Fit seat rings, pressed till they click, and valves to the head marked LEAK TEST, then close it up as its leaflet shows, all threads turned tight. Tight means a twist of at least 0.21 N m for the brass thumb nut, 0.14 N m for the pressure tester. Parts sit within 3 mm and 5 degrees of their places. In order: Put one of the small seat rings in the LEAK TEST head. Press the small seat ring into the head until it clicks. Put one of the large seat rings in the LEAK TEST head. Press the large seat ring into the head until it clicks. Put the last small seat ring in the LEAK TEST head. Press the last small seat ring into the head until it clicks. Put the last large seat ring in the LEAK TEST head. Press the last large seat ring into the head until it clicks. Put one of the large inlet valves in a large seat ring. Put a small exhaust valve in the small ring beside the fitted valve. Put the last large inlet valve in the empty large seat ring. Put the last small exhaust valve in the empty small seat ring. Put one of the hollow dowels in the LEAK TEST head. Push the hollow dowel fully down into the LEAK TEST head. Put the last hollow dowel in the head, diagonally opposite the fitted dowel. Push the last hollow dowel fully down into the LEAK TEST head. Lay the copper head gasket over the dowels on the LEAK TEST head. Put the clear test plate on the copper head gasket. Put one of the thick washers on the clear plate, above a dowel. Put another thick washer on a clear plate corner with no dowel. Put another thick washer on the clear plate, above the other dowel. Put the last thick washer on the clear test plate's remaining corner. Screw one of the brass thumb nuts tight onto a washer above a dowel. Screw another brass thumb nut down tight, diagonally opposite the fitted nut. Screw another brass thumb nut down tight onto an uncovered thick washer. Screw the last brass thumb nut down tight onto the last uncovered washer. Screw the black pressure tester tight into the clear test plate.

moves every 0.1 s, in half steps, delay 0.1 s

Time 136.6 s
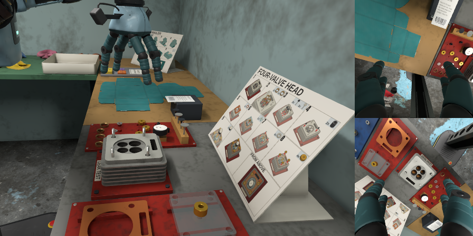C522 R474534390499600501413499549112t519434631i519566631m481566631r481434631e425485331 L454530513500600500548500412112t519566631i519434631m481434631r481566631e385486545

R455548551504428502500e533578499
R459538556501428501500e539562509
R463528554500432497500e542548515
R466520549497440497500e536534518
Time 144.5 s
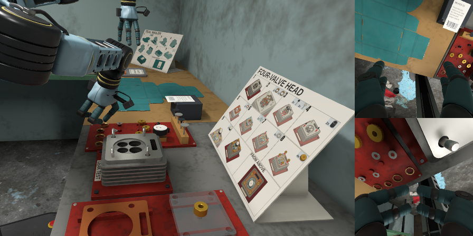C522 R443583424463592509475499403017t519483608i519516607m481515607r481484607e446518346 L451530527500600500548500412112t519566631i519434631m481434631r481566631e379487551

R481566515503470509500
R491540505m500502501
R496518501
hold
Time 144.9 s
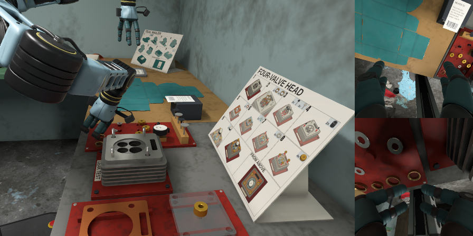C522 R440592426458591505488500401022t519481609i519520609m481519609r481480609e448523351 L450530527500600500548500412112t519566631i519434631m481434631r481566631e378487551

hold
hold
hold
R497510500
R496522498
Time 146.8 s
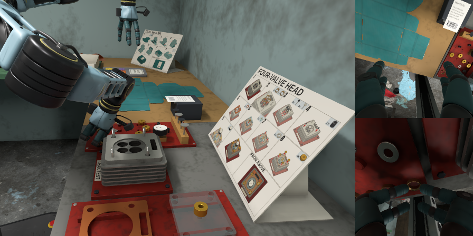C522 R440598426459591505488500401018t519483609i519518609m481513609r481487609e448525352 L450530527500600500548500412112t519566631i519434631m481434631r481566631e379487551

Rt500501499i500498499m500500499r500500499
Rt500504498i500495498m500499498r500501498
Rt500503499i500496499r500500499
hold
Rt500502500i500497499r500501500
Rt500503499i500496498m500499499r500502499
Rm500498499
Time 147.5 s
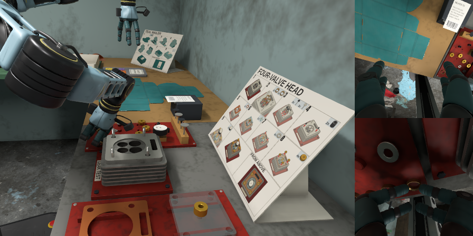C522 R440598426459591505488500401015t519485608i519516608m481510607r481490607e448525352 L450530527500600500548500412112t519566631i519434631m481434631r481566631e379487551

Rt500503498i500495497r500502498
R499490499t500504498i500494497m500497499r500503499
R499470499r500502499
R506440492501506501500
R517410481501516501500t500502499i500496498m500501501r500498501
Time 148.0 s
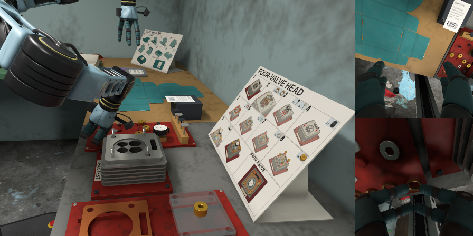C522 R440594425459591505487500401015t519485608i519516609m481507606r481492606e447523350 L451530527500600500548500412112t519566631i519434631m481434631r481566631e379487551

R536392463500530500500m500502501
R555384445500546500500t500503499i500495498r500499501
R572396428500558500500i500495497m500501500
R588414416501570501500t500504498i500494497m500499499r500501499
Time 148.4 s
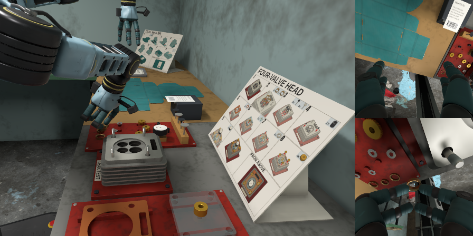C522 R449576418461591515465501406015t519485609i519516609m481509607r481490607e441510340 L450530527500600500548500412112t519566631i519434631m481434631r481566631e378487551

R590450414500570503500i500493496m500498499r500502499
R581492423500564503500
R561530442500548500500m500498499r500502499
R536554465499530499500t500503498i500495497m500501501r500499501 L499500501
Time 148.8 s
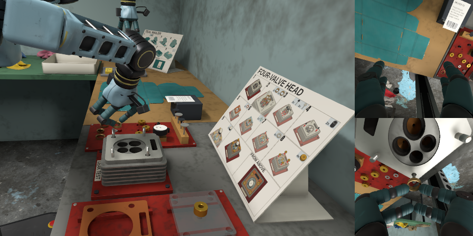C522 R463572405468590529433500426015t519485609i519516609m481507606r481492606e433500333 L450530527500600500548500412112t519566631i519434631m481434631r481566631e379487551

R516552482499514499500i500494496m500500501r500499500
R503532494t500504497i500493496m500499500r500501500
hold
Rt500503498i500495497m500501500r500499500
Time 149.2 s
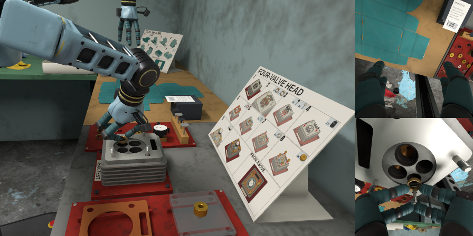C522 R465579403470591531428500430015t519485609i519516609m481507606r481492606e433501333 L451530527500600500548500412112t519566631i519434631m481434631r481566631e379487551

Rt500502499i500496498m500503501r500497501
hold
R499502501496500496500
R499508501489500488500
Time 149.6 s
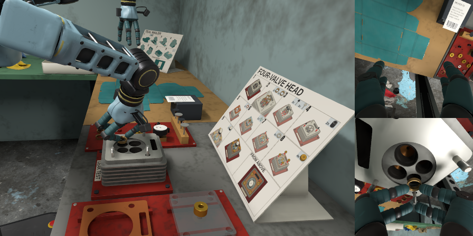C522 R465579403471591530428500430015t519485609i519516609m481510607r481490607e433501333 L451530527500600500548500412112t519566631i519434631m481434631r481566631e379487551

R497512503486500486500
R496514501
R496514501494500494500
R497512500
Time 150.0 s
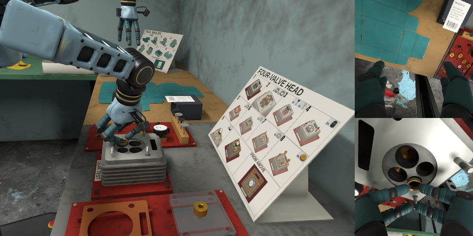C522 R465581403477594524428500430015t519485609i519516609m481510607r481489607e433501334 L451530527500600500548500412112t519566631i519434631m481434631r481566631e379487551

R497508500
R497504500
hold
hold
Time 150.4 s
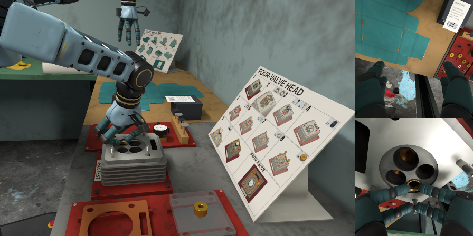C522 R465583403477594524428500430015t519485609i519516609m481510607r481489607e434501334 L451530527500600500548500412112t519566631i519434631m481434631r481566631e379487551

hold
R499500501t500501499i500498499
Rt500499500i500499500
Rt500498500i500502500m500502500r500498500
Rt500496500i500504500m500504500r500496500
Rt500497500
R497498500
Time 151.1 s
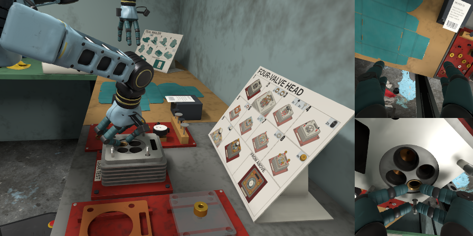C522 R465583403477594524428500430020t519482609i519518609m481513607r481487607e434502334 L451530527500600500548500412112t519566631i519434631m481434631r481566631e379487551

Ri500503500
Ri500502501
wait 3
R497496500
R497494500
R497492500
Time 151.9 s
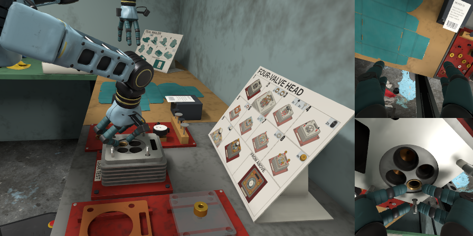C522 R465582402477594524428500430023t519481609i519521609m481514607r481485607e434501334 L451530527500600500548500412112t519566631i519434631m481434631r481566631e379487551

R499492501i500498500m500504501r500497501
hold
Rr500497502
Rm500502501
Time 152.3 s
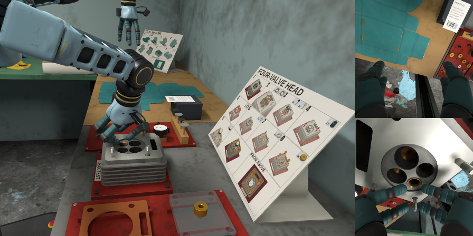C522 R465581403477594524428500430021t519481609i519519609m481518608r481482609e433501334 L451530527500600500548500412112t519566631i519434631m481434631r481566631e379487551

Rr500498501
Rm500501501
R496498501t500505501i500495500m500496501r500505501
R494496503t500505500r500505500
Rt500505500i500495500m500495500
R496498501t500502498i500497498m500497498r500503498
R496500501t500507495i500489493m500489493r500511493
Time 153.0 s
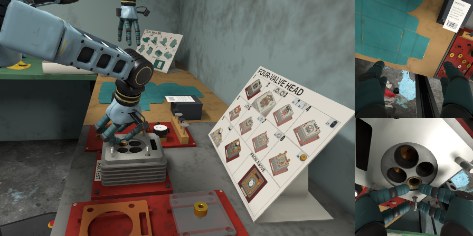C522 R465581403477594524428500430011t519486609i519514609m481514609r481486609e433501334 L451530527500600500548500412112t519566631i519434631m481434631r481566631e379487551

R496502501t500503498i500495497m500495497r500505497
R497504500t500506497i500490494m500490494r500510494
R497506500t500498504i500504504m500504504r500496504
R497510500t500497503m500505505
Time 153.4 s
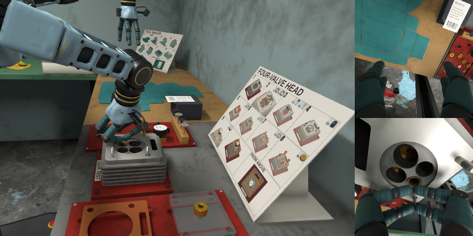C522 R465582403477594524428500430000t519491606i519506604m481507605r481494605e433501334 L451530527500600500548500412112t519566631i519434631m481434631r481566631e379487551

R497514503m500505504
R497516503i500503502
R496520501t500499501
R496524501i500502502
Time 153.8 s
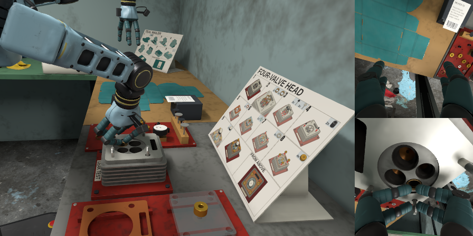C522 R465583403478594524428501430005t519489607i519510607m481512609r481489609e434502334 L450530527500600500548500412112t519566631i519434631m481434631r481566631e379487551

R496528501t500498503
R496528501t500497504i500503505
R497528500t500496506i500504506
R496528498t500495507i500504507
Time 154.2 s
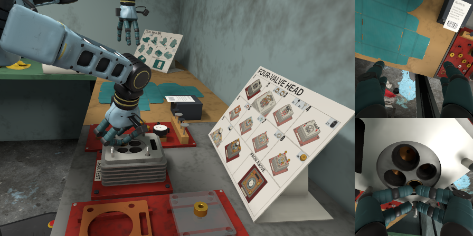C522 R465584403479595523428501430003t518491605i519510605m481512609r481488609e434502334 L450530527500600500548500412112t519566631i519434631m481434631r481566631e379487550

Rt500495508i500505508
Rt500494508
Rt500493509i500506509
Rt499492510i500506510
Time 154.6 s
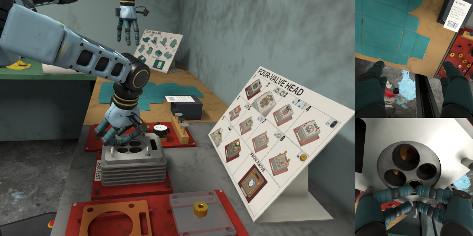C522 R465584403480595522428502430002t521492605i519510606m481512609r481488609e434502334 L450530527500600500548500412112t519566631i519434631m481434631r481566631e379487550

R503502497500500500500t497490510i500507509 L504500496
Rt498489511i500508510
hold
Rt500489508i500509507
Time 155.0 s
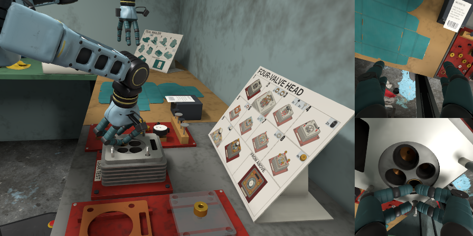C522 R465583403482596521428502431003t519491609i519510610m481512609r481488609e434502334 L450530527500600500548500412112t519566631i519434631m481434631r481566631e379487550

Rt500488507
Ri500510505
R500506500t500488506
Rt500488506i500511505
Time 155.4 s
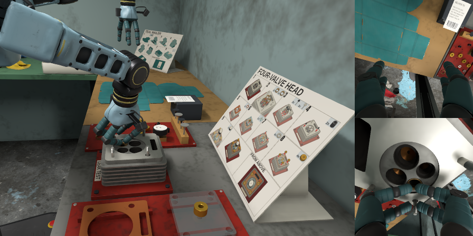C522 R465583403482596522428502431004t519490610i519510611m481512609r481488609e434502334 L450530527500600500548500412112t519566631i519434631m481434631r481566631e379487550

R499504499t500487505
R499504499i500510504
R499502499
R497502500t500490504i500509503
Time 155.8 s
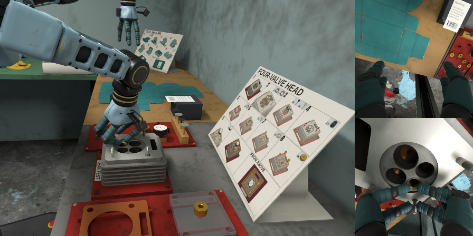C522 R465583403481596522428502431011t519486611i519513611m481512609r481488609e433501334 L450530527500600500548500412112t519566631i519434631m481434631r481566631e379487550

R497500500t500492504
R496500498t500496502i500506502
R496500498t500497501i500507501m500502500r500497500
R494488500500500503500t500486499i500516499m500513500r500487500
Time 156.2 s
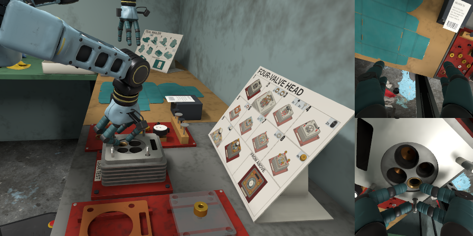C522 R465582403481596522428502430021t519481613i519518612m481512609r481488609e433501333 L451530527500600500548500413112t519566631i519434631m481434631r481566631e379487551

R493468504498498504500t500485498i500516498
R480450525497490503500t500492497i500509497
R459440553497478500500t500502497i500499498r500495500
R435456582494466497500t500502498i500499499
